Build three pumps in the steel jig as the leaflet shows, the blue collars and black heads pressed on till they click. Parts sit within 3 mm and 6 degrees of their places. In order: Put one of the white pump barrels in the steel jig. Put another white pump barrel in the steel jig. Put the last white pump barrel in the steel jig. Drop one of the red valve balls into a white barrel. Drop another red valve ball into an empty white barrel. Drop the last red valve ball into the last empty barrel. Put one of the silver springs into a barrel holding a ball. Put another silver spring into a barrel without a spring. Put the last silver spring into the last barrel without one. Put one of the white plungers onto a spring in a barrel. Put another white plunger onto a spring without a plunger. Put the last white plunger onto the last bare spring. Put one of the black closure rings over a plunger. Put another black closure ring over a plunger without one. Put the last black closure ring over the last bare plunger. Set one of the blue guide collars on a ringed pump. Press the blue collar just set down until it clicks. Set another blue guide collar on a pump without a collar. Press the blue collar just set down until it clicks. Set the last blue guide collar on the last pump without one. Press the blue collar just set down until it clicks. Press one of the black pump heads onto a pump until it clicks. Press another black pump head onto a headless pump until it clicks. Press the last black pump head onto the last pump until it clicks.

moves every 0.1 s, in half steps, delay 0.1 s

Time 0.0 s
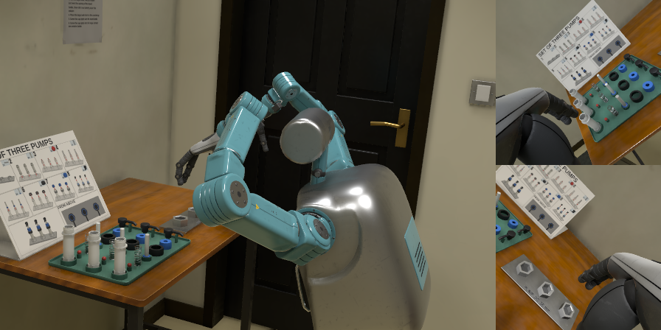C515 R505622769500600500406500534096t515488623i521606624m504606625e571612806 L478620650500600500594500467096t515512623i521394624m504394625e490607579

hold
R500498500 L500498500
R502490499e496498499 L502490499e497496503
R502482499e492494500 L504482499e493492506
R502474499e494486500 L504474499e495484505
R504468499501500502500e497476497 L502468499501500502500e501476504
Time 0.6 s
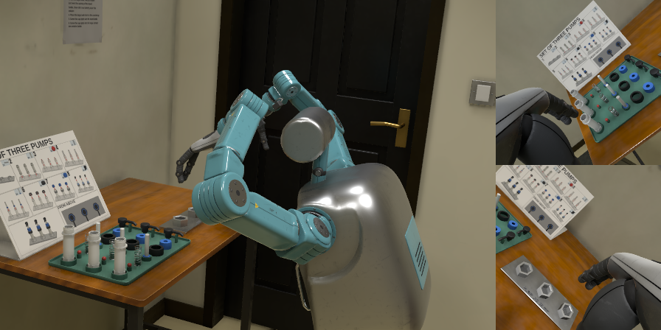C515 R505620769500600500406500534096t515488623i521606624m504606625e570611806 L479617650500600500594500466096t515512623i521394624m504394625e490606579

R502460499e498470494 L502462499e503470503
R502454499e498464492 L502456499e503466505
R502448499e496460491 L500448500e504460507
R502448499e497458490 L500448500e506458507
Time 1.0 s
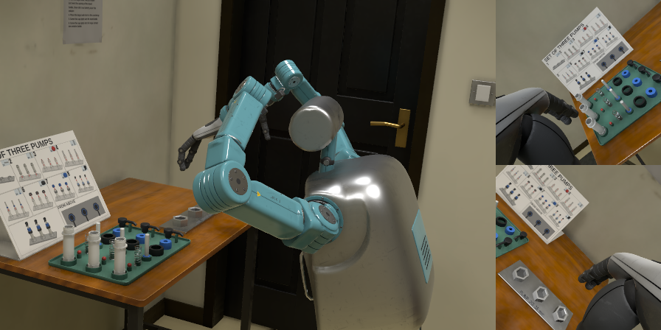C515 R506612769499600500406499534096t515488623i521606624m504606625e570605805 L479609650499600500594501466096t515512623i521394624m504394625e490599580

R499452498e502458491 L500452500e509460504
R500460500e504462493 L500460500e509464502
R500460500e504464493 L500460500e509464502
R500460500e504464493 L502460499e509464502
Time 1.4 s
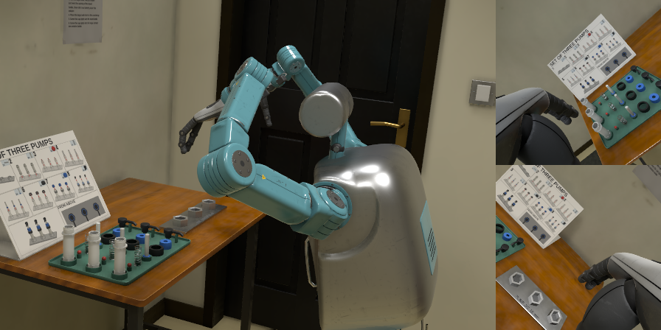C515 R506602768499600500406499534096t515488623i521606624m504606625e570596803 L479599650499600500594501466096t515512623i521394624m504394625e492591581

R500462500e504464493 L502462499e508466500
R500460500e504464493 L500460500e509464502
R500462500e504466493 L500462500e508466500
R500464500e504466493 L500464500e508466500
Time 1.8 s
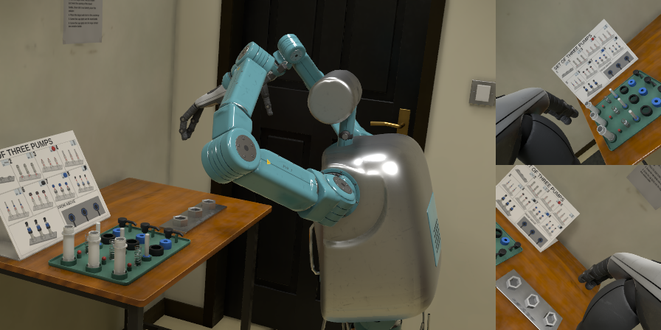C515 R506592768499600500406499534096t515488623i521606624m504606625e571588801 L479590650499600500594501466096t515512623i521394624m504394625e494583582

R500462500e504464493 L500462500e508466500
R500462500e504464493 L500462500e509466502
R500466500e502468493 L500466500e507468502
R498466501e502468493 L498466501e506468500
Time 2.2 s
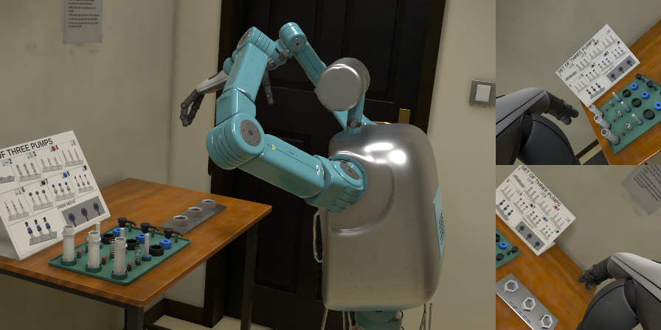C515 R506584768499600500406499534096t515488623i521606624m504606625e572581800 L480582650499600500594501466096t515512623i521394624m504394625e495576582

R500462500e504464493 L498462501e508464500
R500460500e504462493 L500460500e509464502
R500464500e504466493 L500464500e507468502
R500468500e503470495 L500468500e506470500
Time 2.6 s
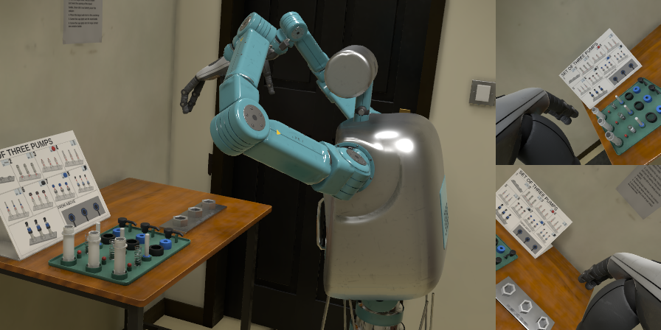C515 R506576768499600500406499534096t515488623i521606624m504606625e572573798 L479574650499600500594501466096t515512623i521394624m504394625e497568582

R500464500e502466493 L500464500e506466500
R500458500e502460493 L500456500e507462502
R500456500e502460491 L500456500e507460502
R498454501e502458491 L498456501e507458504
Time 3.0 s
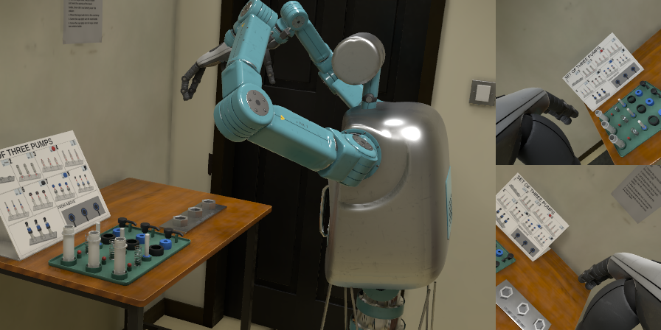C515 R506568768499600500406499534096t515488623i521606624m504606625e573566797 L479565650499600500594501466096t515512623i521394624m504394625e498561583

R498456501e502458491 L498456501e507460504
R498462501e502464493 L498462501e507464502
R498466501e500468494 L500464500e505466503
R498462501e500464494 L498462501e505464503
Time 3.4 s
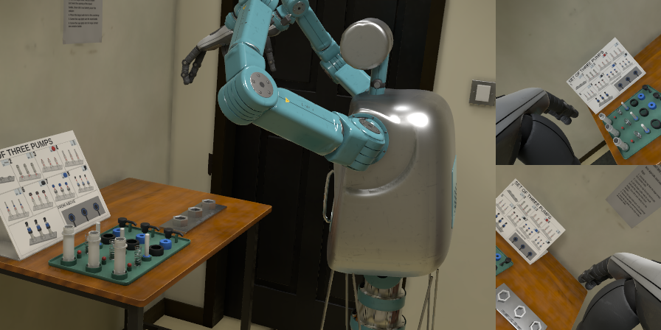C515 R506560768499600500406499534096t515488623i521606624m504606625e573557795 L479557650499600500594501466096t515512623i521394624m504394625e500553583

R500456500e500460492 L498456501500500500500e505460505
R500458500e500462492 L500458500e503462505
R498460501e498462492 L500458500e503464505
R498460501499500498500e498464492 L498460501e503464505
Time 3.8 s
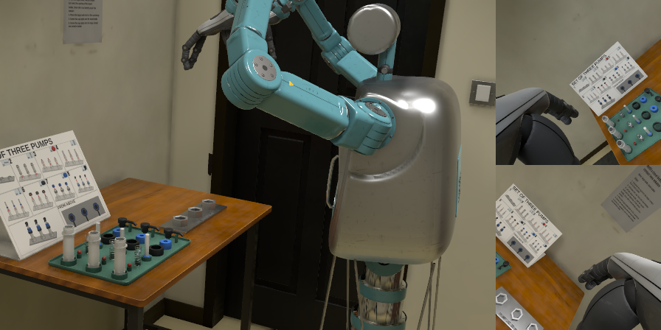C515 R505550769499600500406499534096t515488623i521606624m504606625e573549794 L479548650500600500594500466096t515512623i521394624m504394625e501545584

R498464501e498468492 L498464501e502468506
R498472501e499474496 L498472501e501474504
R500480500e499482498 L498480501499500498500e499482502
R500488500e495494497 L499488502e497490505
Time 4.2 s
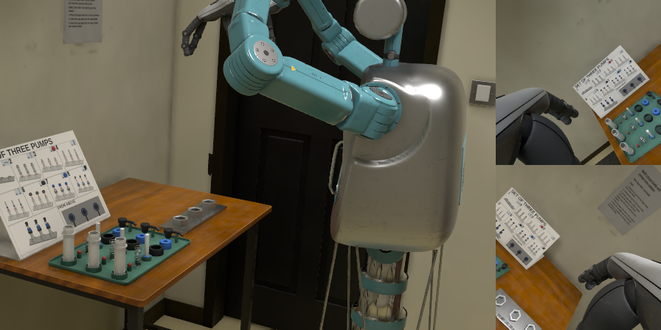C515 R505543769500600500406500534096t515488623i521606624m504606625e573542792 L478540650500600500594500467096t515512623i521394624m504394625e501538585

R498496501e493502498 Le497500505
hold
hold
hold
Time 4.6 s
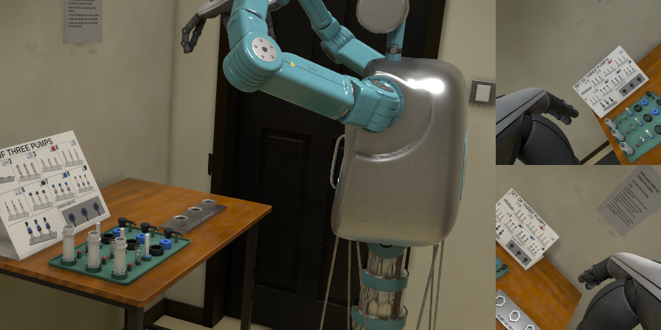C515 R505542769500600500406500534096t515488623i521606624m504606625e572542792 L478539650501600500594499466096t515512623i521394624m504394625e501537586

hold
B501500501
B506503507
B515510519
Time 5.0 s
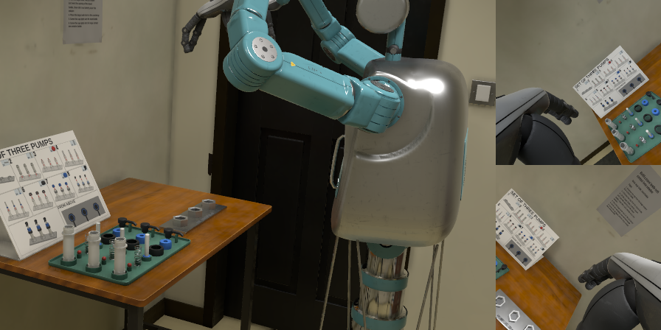C515 R505542769500600500406500534096t515488623i521606624m504606625e572542792 L478539650500600500594500466096t515512623i521394624m504394625e501537586

B526517532
B536523544
B544528553
B549532559
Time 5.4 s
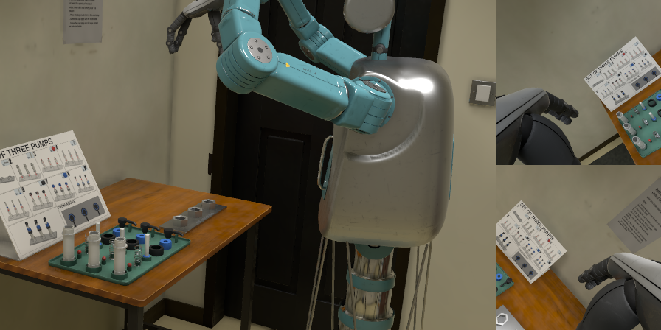C515 R484541757500600500403500525096t515488623i521606624m504606625e548542786 L469538636500600500597500475096t515512623i521394624m504394625e496537574

B551534562
L500500496 B551534563
B549532561
B545529555
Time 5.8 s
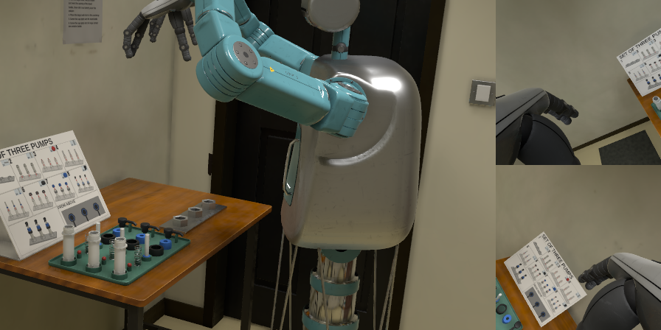C515 R443542726500600500400500506096t515488623i521606624m504606625e501542767 L450539605500600500600500494096t515512623i521394624m504394625e490537549

B538525547
B529519536
B519512524
B509505511
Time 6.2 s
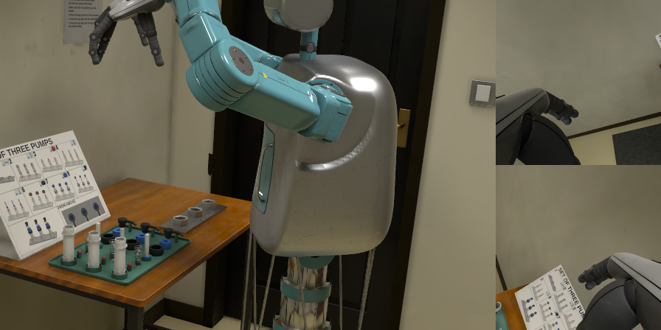C515 R415542696501600500400501492096t515488623i521606624m504606625e467542746 L441539577501600500600499509096t515512623i521394624m504394625e488537529

hold
hold
hold
hold
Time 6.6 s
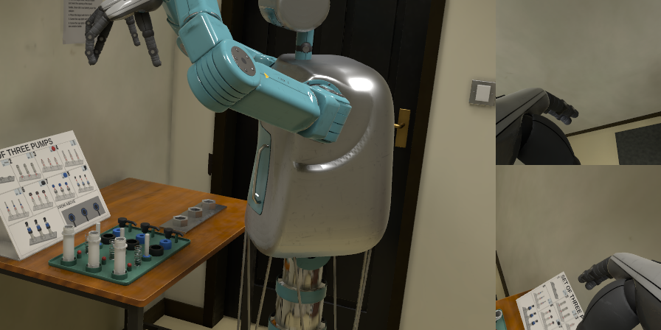C515 R413541694500600500401500490096t515488623i521606624m504606625e463542743 L441538575500600500599500511096t515512623i521394624m504394625e489537527

hold
hold
hold
R503512493t500504501i500496501m500496500e505502507
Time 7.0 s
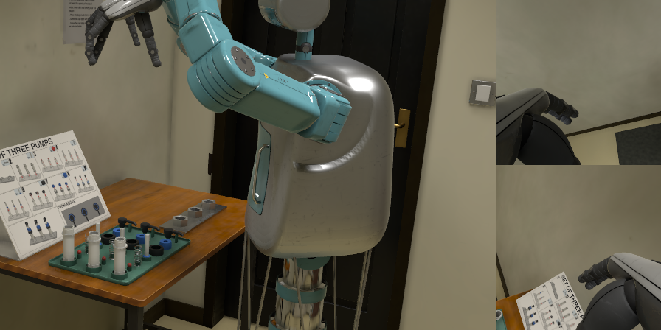C515 R413542693500600500401500490096t515488623i521606624m504606625e463542743 L440539575500600500599500511096t515512623i521394624m504394625e489537527

R505530485t500510501i500490501m500490500e509502514
R506554479500506500500t500510501i500488501m500488500e516500522
R509576475500512500500t500512500i500488500m500488500e511512518
R512592472500516500500t500512500i500489500m500488500
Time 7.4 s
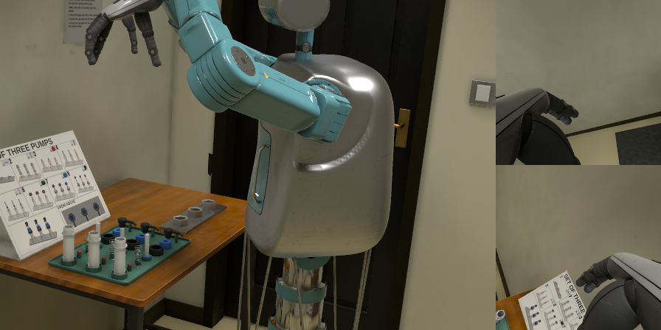C515 R414548690500600500400500491085t515497624i521596626m504597625e465542745 L440539575500600500599500511096t515512623i521394624m504394625e489537527

R510600467498516500500t500512500i500489500m500488500
R511600465498516500500t500513500i500489500m500488500
R512600468500514500500t500512500i500489500m500488500
R510602467500514500500t500510500i500490500m500489500
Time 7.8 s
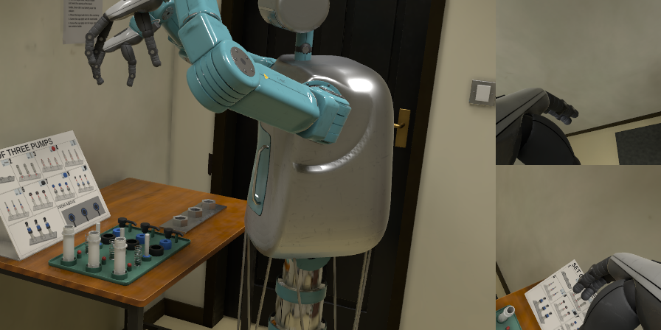C515 R416569684500600500400500503056t515511624i521582626m504582625e464550746 L440539575500600500599500511096t515512623i521394624m504394625e488537527

R510602467500514500500t500503500i500494500m500495500
R510602469500512500500t500502500i500496500m500496500e487538483
R512600470500512500500t500503500
R512600468500514500500t500509498i500493498m500496499
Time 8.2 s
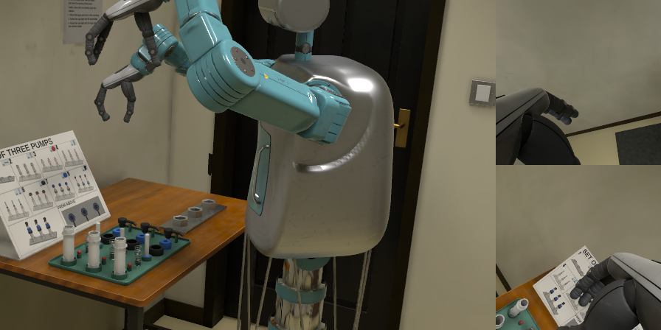C515 R418591677500600500401500513038t515519624i521572626m504573625e461559743 L440539575500600500599500511096t515512623i521394624m504394625e488537527

R510602467500514500500t500501500i500500499m500499500
R510602467500512500500t500500501i500502500m500501500
R510602469500512500500t500498501e488550465
R512600470500514500500m500501500e491550464
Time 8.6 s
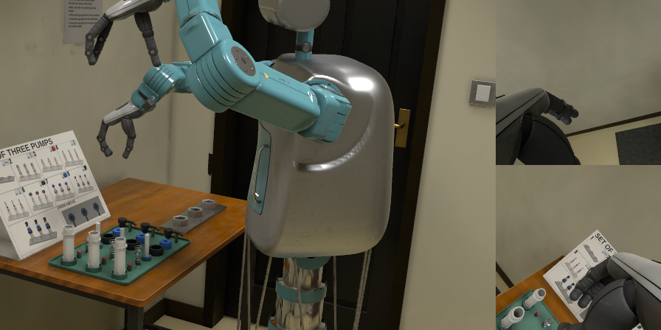C515 R421612670500600500403500523033t515523624i521570625m504571625e458570736 L440539575500600500599500511096t515512623i521394624m504394625e489537527

R512600470500514500500e494554460
R510602467500514500500e496556456
R510600467500512500500e501556455
R510594471500512502500e504554458
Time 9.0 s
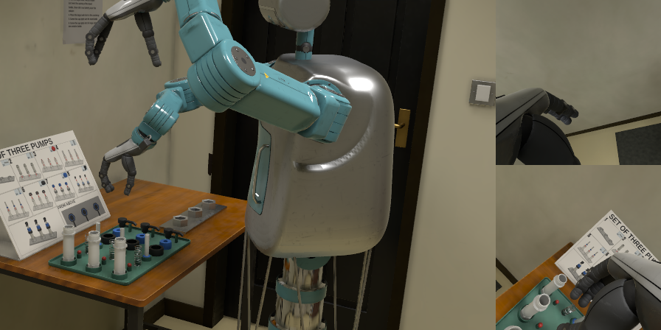C515 R423634663500600500406500533034t515523625i521572625m504572625e456581727 L440539575500600500599500511096t515512623i521394624m504394625e489537527

R509584475498512502500e507548463
R507564483
R504542491500502500500
R501522496
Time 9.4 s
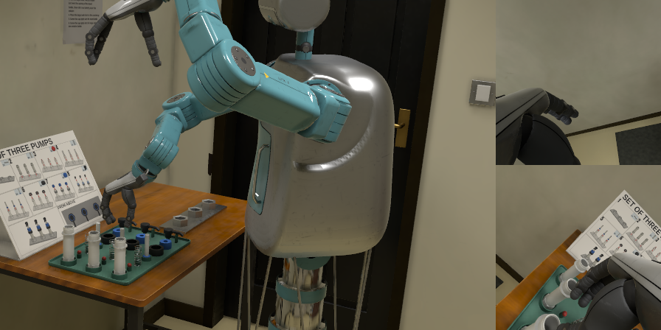C515 R425651658500600500408500540034t515523625i521572625m504572625e457591720 L440539575500600500599500511096t515512623i521394624m504394625e489537527

R500508498
hold
hold
hold
Re515528505
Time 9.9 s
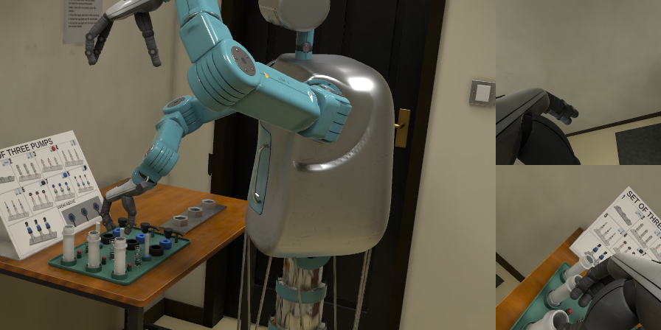C515 R425655657500600500408500540034t515523625i521572625m504572625e458593719 L440539575500600500599500511096t515512623i521394624m504394625e489537527

Re534558505
Re545570501
Re548568495
Re549566489
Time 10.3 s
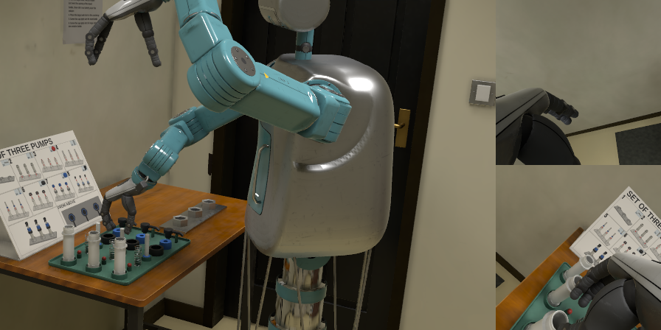C515 R425655657500600500408500540034t515523625i521571625m504572625e464602719 L440539575500600500599500511096t515512623i521394624m504394625e489537527

Re552564484
R500500500e556560476
Re557556470
Re558552464
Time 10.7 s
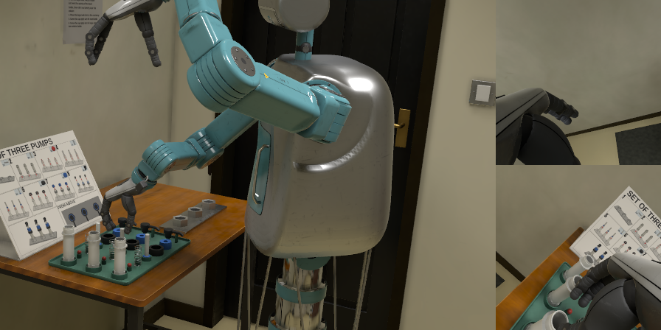C515 R425655657501600500408501540034t515523625i521572625m504572625e474616715 L440539575500600500599500511096t515512623i521394624m504394625e489537527

Re561550459
Re562544453
R500502500e558536452
Re537520468
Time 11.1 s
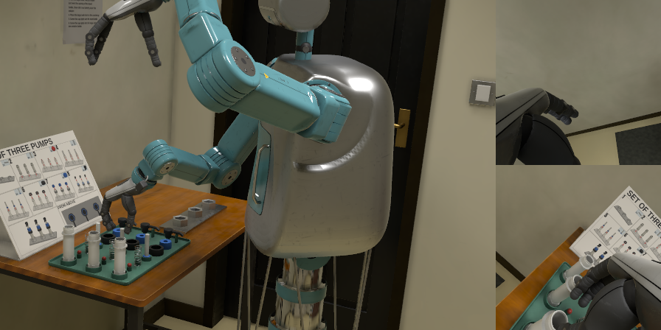C515 R425655657501600500408501540034t515523625i521572625m504572625e487626707 L440539575500600500599500511096t515512623i521394624m504394625e489537527

R500500502
hold
R500500500
hold
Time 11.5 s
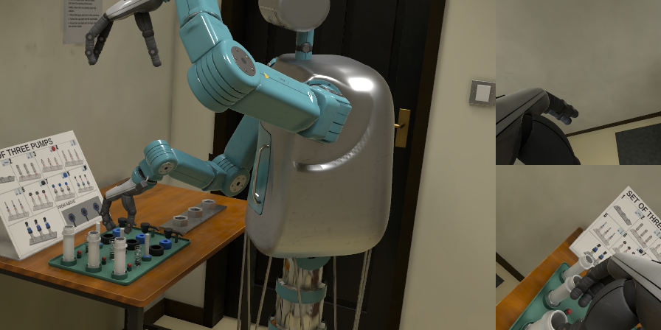C515 R425655658500600500408500540034t515523625i521572625m504572625e492629703 L440539575500600500599500511096t515512623i521394624m504394625e489537527

R502504498
R507510497
R509520498
R505528497
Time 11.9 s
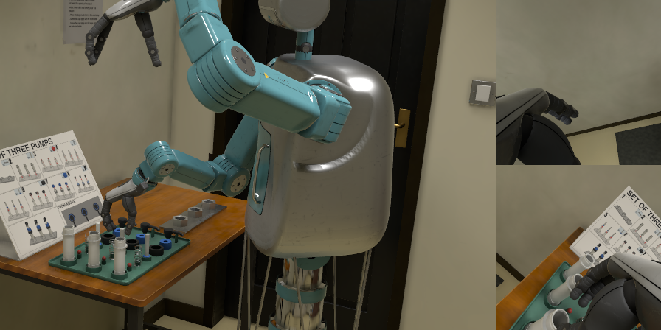C515 R426656657500600500408500540034t515523625i521572625m504572625e492629703 L440539575500600500599500511096t515512623i521394624m504394625e489537527

R500530498
R500526500
R500518500
hold
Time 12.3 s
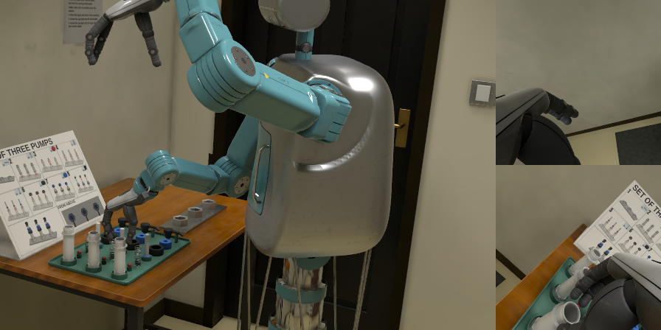C515 R427662657500600500408500540034t515523625i521572625m504572625e494630703 L440539575500600500599500511096t515512623i521394624m504394625e489537527

R500502500
Rt500503500i500499500m500498500
Rt500506500i500496500m500495500
hold
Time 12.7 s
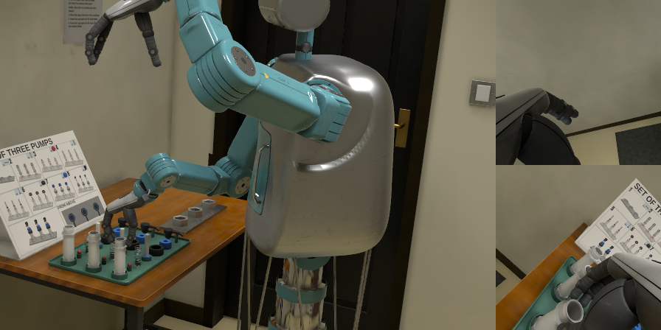C515 R427663657500600500408500540032t515524625i521571625m504570625e495630703 L440539575500600500599500511096t515512623i521394624m504394625e489537527

Rt500505500i500496500m500495500
Rt500505500i500496500m500495500
Rt500500499i500496500m500495500
Rt500503499i500499500m500499500
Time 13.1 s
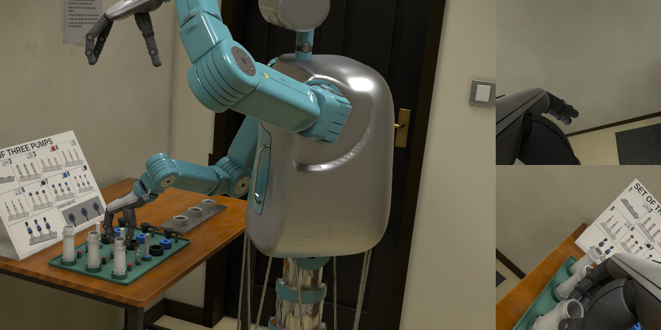C515 R427663657500600500408500540023t515528625i521567625m504565626e495630703 L440539575500600500599500511096t515512623i521394624m504394625e489537527

Rt501510497i500496499m500499499
Rt501517496i500494498m500498498
Rt501517495i500491497m500495498
R500498500i499490497m500494498
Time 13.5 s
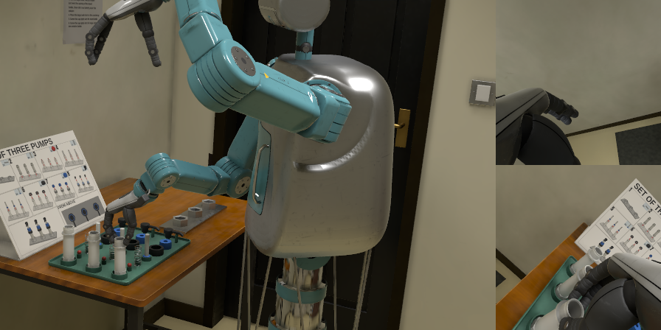C515 R427663657500600500408500540020t515531624i521566625m504566625e495630703 L440539575500600500599500511096t515512623i521394624m504394625e489537527

R500484502
R501464504t502514496
R503440515
R507422528
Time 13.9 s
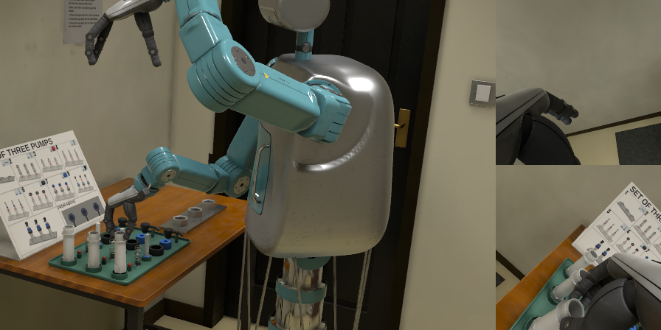C515 R427658658500600500408500540020t515531624i521566625m504565625e494630703 L440539575500600500599500511096t515512623i521394624m504394625e489537527

R516424552
R522438576e501494557
R527460593e516496576
R529480601
